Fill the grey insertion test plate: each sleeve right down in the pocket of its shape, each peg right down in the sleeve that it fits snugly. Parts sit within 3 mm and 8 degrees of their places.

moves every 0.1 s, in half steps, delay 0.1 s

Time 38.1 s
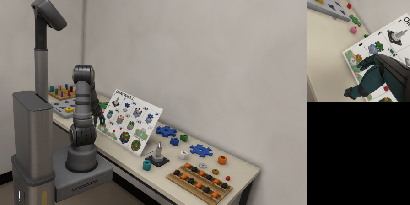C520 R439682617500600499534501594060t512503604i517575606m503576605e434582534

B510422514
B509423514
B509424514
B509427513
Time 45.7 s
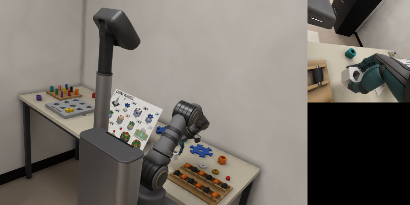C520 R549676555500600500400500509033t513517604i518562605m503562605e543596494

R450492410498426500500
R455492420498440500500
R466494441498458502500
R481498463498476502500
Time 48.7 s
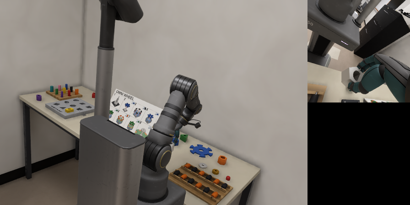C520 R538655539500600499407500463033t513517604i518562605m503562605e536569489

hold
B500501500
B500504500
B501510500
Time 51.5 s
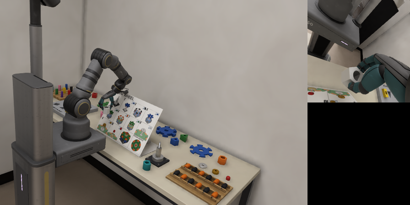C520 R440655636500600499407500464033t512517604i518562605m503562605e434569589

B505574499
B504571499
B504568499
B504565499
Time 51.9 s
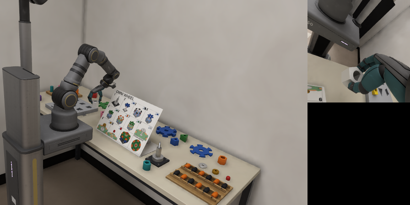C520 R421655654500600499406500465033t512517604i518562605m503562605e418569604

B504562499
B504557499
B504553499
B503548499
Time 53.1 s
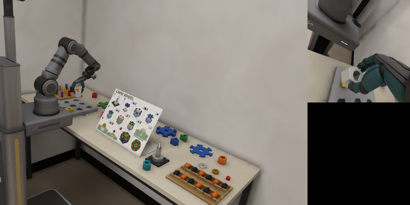C520 R385655691500600499406500465033t512517604i518562605m503562605e381569641

B512501500
B528499500
B543499500
B551500500
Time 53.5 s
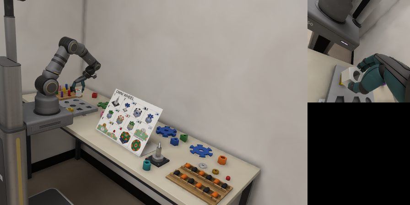C520 R389654696500600500406500465033t512517604i518562605m503562605e388569648

B549500500
B539500500
B521500500
hold
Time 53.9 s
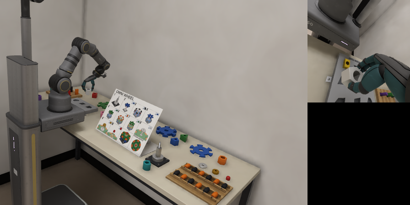C520 R401655709500600499406499465033t512517604i518562605m503562605e397569659

hold
Rt503522494i499487497
hold
hold
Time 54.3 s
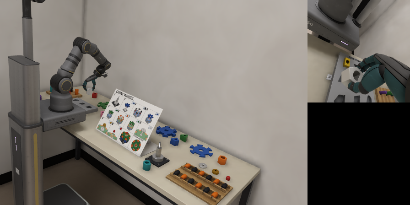C520 R401654709500600499406500465033t513517604i518562605m503562605e398569660

hold
R498518512500490500500
R497542526500478500500
R494572544500458500500
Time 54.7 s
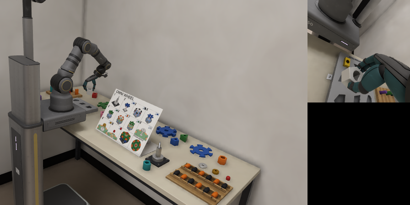C520 R401656710500600499407500463033t513517604i518562605m503562605e399571662

R492592554502444500500
R490606560502436500500
R490612560502438500500t501522494
R492604548502452500500
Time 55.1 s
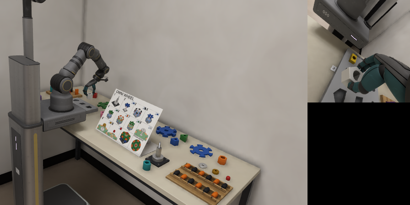C520 R400668718500600499419499441033t514517604i518562605m503562605e402580672

R495586532502468500500
R497554514
hold
hold
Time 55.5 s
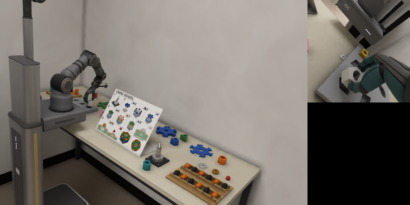C520 R399683724500600499434499425033t513517604i518562605m503562605e403592683

R500500500
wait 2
R500500500
R500502502500498500500
R498502506t500522494i500487497
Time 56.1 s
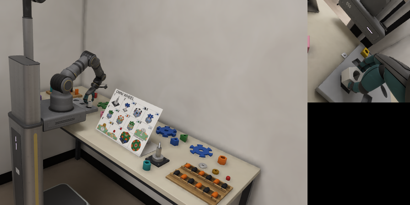C520 R399684724500600500435500424033t513517604i518562605m503562605e403593683

R496504508500496500500
R496504508
R496506506500496500500
R498506504
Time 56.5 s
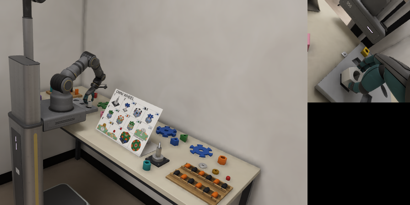C520 R398685726500600500436500423033t512517604i518562605m503562605e402595684

R498510502
R500512500
R500514500
R500514500
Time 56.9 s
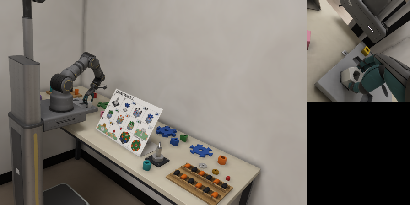C520 R398687726500600500437500422033t512517604i518562605m503562605e402596685

R500514500
R500516500
R502516500
R504518498
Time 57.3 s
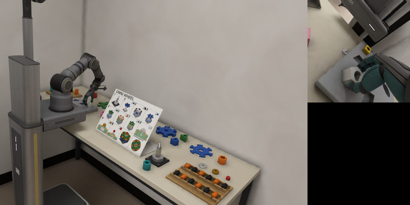C520 R397688726500600500437500422033t512517604i518562605m503562605e402597685

R506520498
R502514500
hold
hold
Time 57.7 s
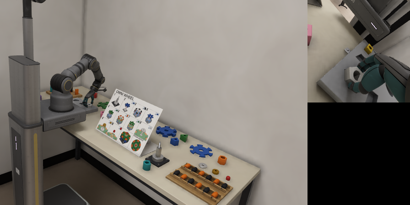C520 R398691726500600500437500423033t513517604i518562605m503562605e402599686

Rt501516496i500490498m500493498
R500500500t500506499i500497499m500498499
Rt500499500i500501500m500501500
R502498500i500501500m500501500
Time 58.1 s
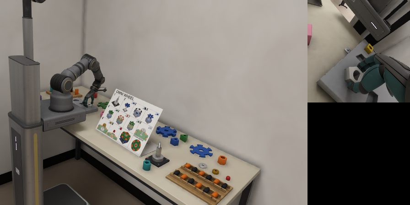C520 R398691726500600500437500423035t513516604i519564605m503563605e402599686

Rt499498500i500502500m500502500
R500492500t499498500i500502500m500502500
R500474498t499494500i500505500m500506500
R494454500500502500500t500496500i500503500m500503500
R478446503500506500500t500492500i499507500m500507500
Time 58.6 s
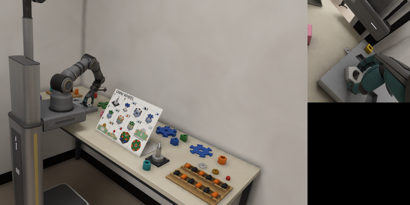C520 R397690726500600500437500422041t512513604i519566605m503566605e402598686

R456450506500514500500t500489500i499511500m500511500
R421462513500526500500t500486500i499513500m500513500
R391470520500540500500i500509500e464470497
R365476525500554500500
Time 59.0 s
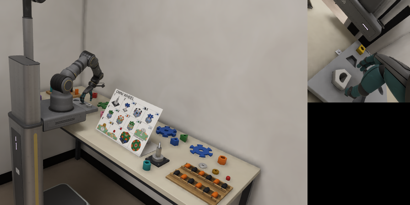C520 R389682728500600500430500428067t512500605i518580605m503579605e399592684

R351478528500564502500
R345480528500572502500
R343484528500576502500
R345488528500578502500
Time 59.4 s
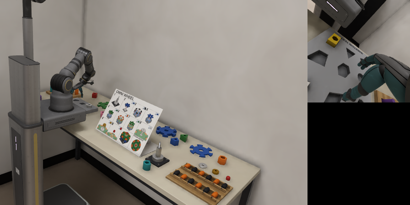C520 R369679732501600500412500452074t512496604i518582605m503582605e394588683

R349490528500578502500
R351494526502580500500
R351498526502580500500
R347502526502580500500
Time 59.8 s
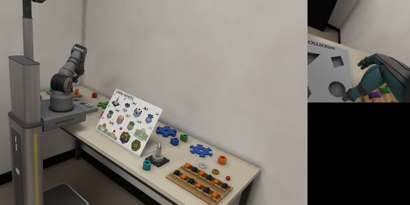C520 R344678737500600499400500493074t512496604i518582605m503582605e386584682

R345506528502578502500e412496498
R343508530502574502500
R345512530502570500500
R355514526502560500500
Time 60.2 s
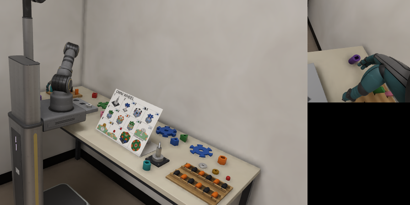C520 R316679743500600499409501540074t512496604i518582605m503582605e368583682

R371518523502550500500
R403526518504534500500
R435532511504522500500
R468528507
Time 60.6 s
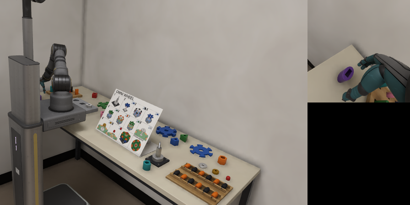C520 R296682747500600499422501563074t512496604i518582605m503582605e351588680

hold
hold
hold
hold
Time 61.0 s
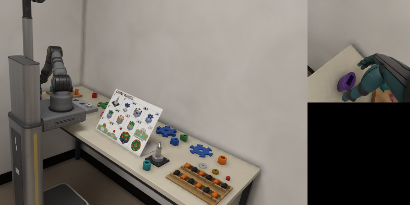C520 R293685748500600500424500566074t512496604i518582605m503582605e349590680

hold
hold
R504500500
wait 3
R504516500t500503500i500497500m500497500
R504534502500498502500t500505500i500495500m500495500
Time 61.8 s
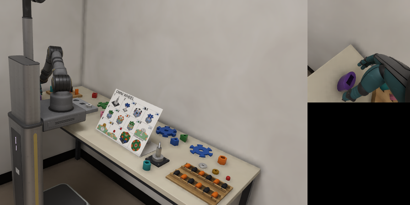C520 R293685748500600500424500565074t512496604i518582605m503582605e349590681

R504548502t500505500
R504544504t500504500m500499500
R502530500t500511501i500493501m500496500
Rt500501500i500499500m500499500
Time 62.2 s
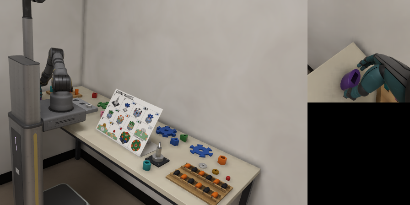C520 R294691748500600500424500565064t513501604i518577605m503578605e351594684

hold
hold
hold
Rt500505500i500495500m500494500
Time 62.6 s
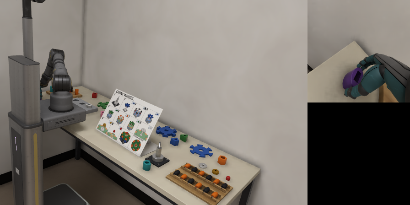C520 R294694748500600500424500565061t512503605i518576605m503576605e351596685

Rt500511500i500489500m500489500
Rt500511500i500488500m500488500
Rt500505500i500497500m500499500
Rt501512499i499495499m500499499
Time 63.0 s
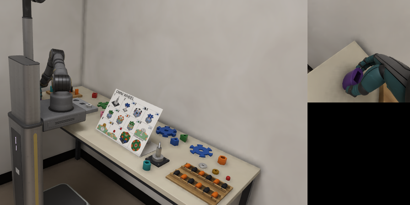C520 R294694748500600500424500565047t512509605i518568606m503568606e351596685

Rt501521497i499490499m500496499
R508488500t502521496i499488498m500494498
R516468499500502500500t502522496i500484498m500490499
R536444495500506500500m501490498
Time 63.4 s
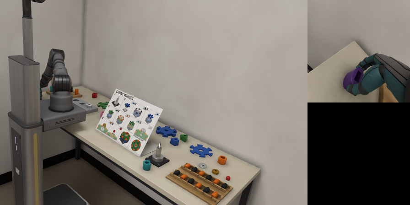C520 R294692748500600500424500565045t513512604i518569605m503569605e351595684

R563424489500514500500t501521496
R589424484498520500500
R607438480498526500500
R623462479498534500500
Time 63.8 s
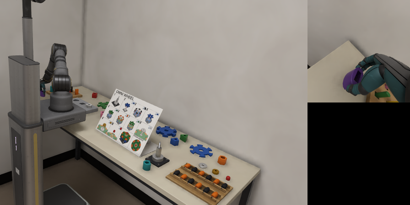C520 R304682746499600500429500570045t513511605i519568605m504569605e356586681

R639480478500542500500
R653492474500546498500
R661498472500548498500
R655504472498544498500
